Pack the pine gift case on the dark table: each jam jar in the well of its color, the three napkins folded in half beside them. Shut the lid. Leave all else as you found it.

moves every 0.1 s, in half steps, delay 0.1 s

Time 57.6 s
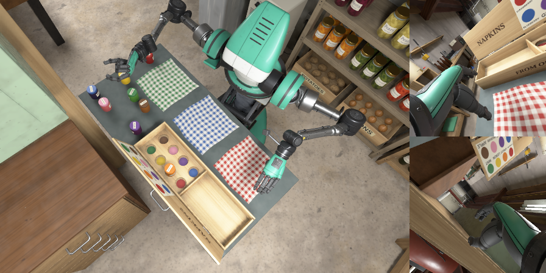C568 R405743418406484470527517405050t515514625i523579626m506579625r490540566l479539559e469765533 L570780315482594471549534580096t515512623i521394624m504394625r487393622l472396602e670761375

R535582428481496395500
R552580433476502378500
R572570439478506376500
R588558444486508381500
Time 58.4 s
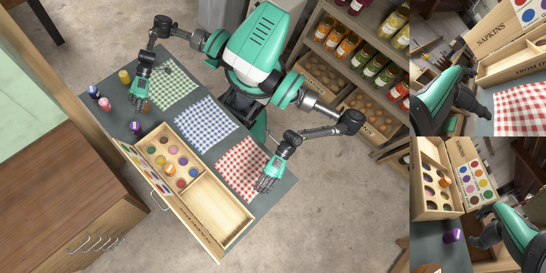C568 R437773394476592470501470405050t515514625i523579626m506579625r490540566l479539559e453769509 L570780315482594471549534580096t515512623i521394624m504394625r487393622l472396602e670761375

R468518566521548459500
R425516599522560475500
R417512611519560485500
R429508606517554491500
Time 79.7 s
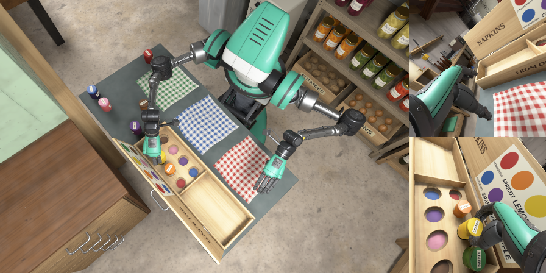C568 R457794343500600500502500400041t515516624i524573625m506571626r490543556l478542551e456772447 L570780315482594471549534580096t515512623i521394624m504394625r487393622l472396602e670761375

R496508500
R496508502
R498508502
R500508500
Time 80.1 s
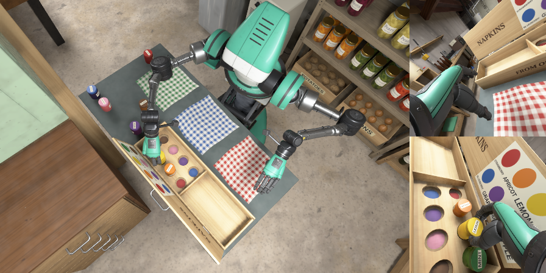C568 R456795343500600500502500400041t515516624i524573625m506571626r490543556l478542551e455773447 L570780315482594471549534580096t515512623i521394624m504394625r487393622l472396602e670761375

R502510500
R502510500
R500510500
R500510500
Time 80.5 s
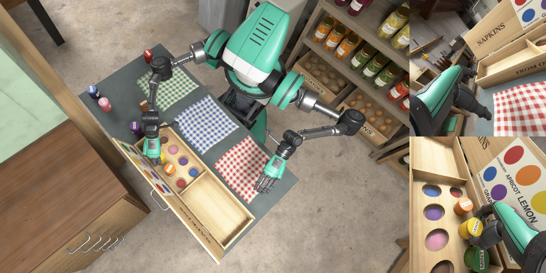C568 R456798343500600500502500400041t515516624i524573625m506571626r490543556l478542551e455774448 L570780315482594471549534580096t515512623i521394624m504394625r487393622l472396602e670761375

R500510502
R502508502
R502506500
R500504500
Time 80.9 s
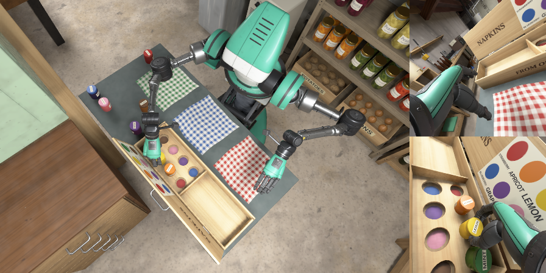C568 R456800343500600500502500400041t515516624i524573625m506571626r490543556l478542551e455775448 L570780315482594471549534580096t515512623i521394624m504394625r487393622l472396602e670761375

R500504500
R500504502
R500506502
R500508500
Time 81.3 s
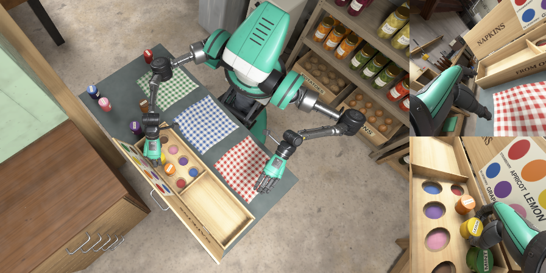C568 R456801343500600500502500400041t515516624i524573625m506571625r490543556l478542551e455776448 L570780315482594471549534580096t515512623i521394624m504394625r487393622l472396602e670761375

R500498500
hold
hold
hold
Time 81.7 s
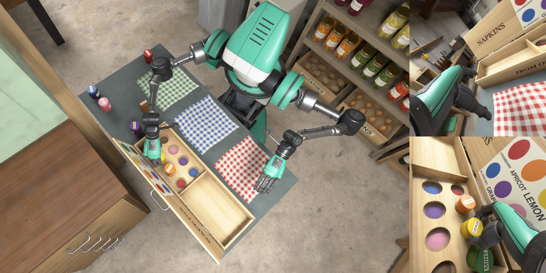C568 R456801343500600500502500400041t515516624i524573625m506571625r490543556l478542551e455776448 L570780315482594471549534580096t515512623i521394624m504394625r487393622l472396602e670761375

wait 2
R500500500t502513498i499493499m500495498
Rt500502500i500499500m500499500
Rt500499500i500501500m500501500
Rt499499500i500502500m500502500
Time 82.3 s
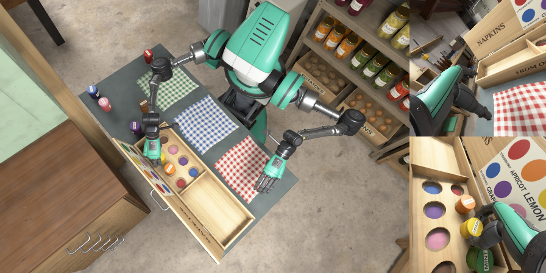C568 R456801343500600500502500400044t516514625i524575625m506572626r490543556l478542551e455776448 L570780315482594471549534580096t515512623i521394624m504394625r487393622l472396602e670761375

Rt500499500i500502500m500502500
Rt500498500i500503500m500503500
Rt500496500i500504500m500504500
Rt500497500i500503500m500504500
Rt500499500m500504500
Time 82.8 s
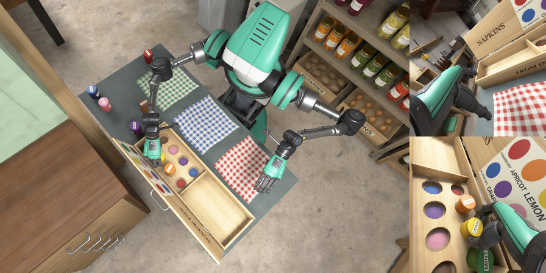C568 R456801343500600500502500400048t516512625i524577625m506574625r490543556l478542551e455776448 L570780315482594471549534580096t515512623i521394624m504394625r487393622l472396602e670761375

Rt500501500
Rm500503500
R500500502
Rt500501500
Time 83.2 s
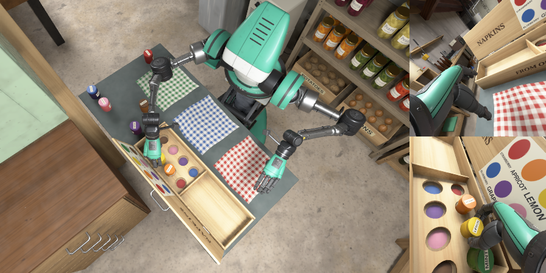C568 R456801343500600500502500400051t516512625i524579625m506577625r490543556l478542551e455776448 L570780315482594471549534580096t515512623i521394624m504394625r487393622l472396602e670761375

R500498502
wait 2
R500496500m500499500
R500486500
R500474500
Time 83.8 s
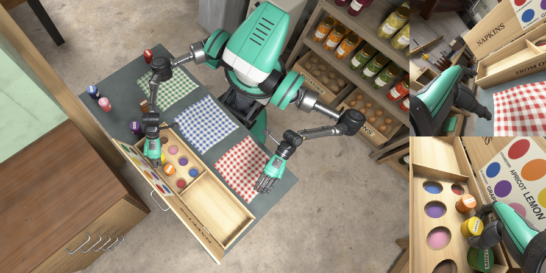C568 R456801344500600500502500400051t516512625i524579625m506578625r490543556l478542551e455776449 L570780315482594471549534580096t515512623i521394624m504394625r487393622l472396602e670761375

R500462502t500501500m500502500r500499502l500499503
R502462502r500498506
R502478500t499502500r500498504l501498506
Rr500497504
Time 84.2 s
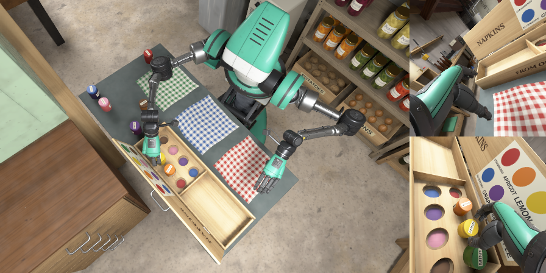C568 R456795344500600500502500400051t516513625i524579625m506579625r490542558l478541553e455773447 L570780315482594471549534580096t515512623i521394624m504394625r487393622l472396602e670761375

Rr500499505l500500503
Ri499500500l500500502
R500494502t500496500i499505500m500504500l500500502
R500484506t500490500i500510500m500510500r500500502
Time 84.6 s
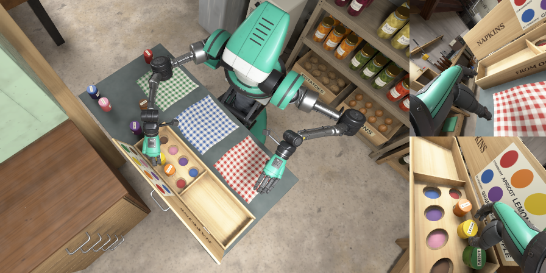C568 R456794344500600500502500400050t515514625i524579625m506579625r490540564l478540558e456773447 L570780315482594471549534580096t515512623i521394624m504394625r487393622l472396602e670761375

R499472514t500491500r500500501
R498458526500502500500i500506500
R497458546500504500500
R491474574500508500500
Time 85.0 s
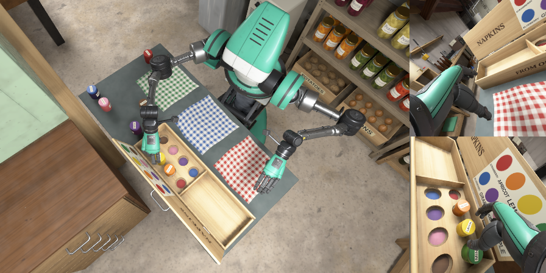C568 R456790346500600500502500400067t515506625i524588626m507588625r490540566l478539559e455771449 L570780315482594471549534580096t515512623i521394624m504394625r487393622l472396602e670761375

R486490595500512500500e468502590
R481498603502516500500
R481500603502516498500
R483500601502514498500
